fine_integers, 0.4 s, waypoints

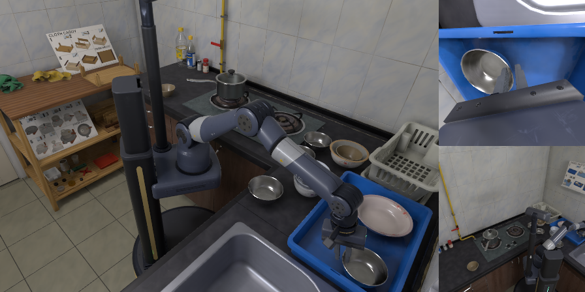R 391 -591 55, 17 -16 -97, -70 67 -23, 16. Base. Camera -116 -963 818, 23 77 -59, 96 -27 2
39117,-59146,5470,-11927,27843,-3243,1639,0,0,0

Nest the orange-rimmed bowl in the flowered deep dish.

39174,-58747,6810,-12162,27731,-3206,1924,18,-21,-5
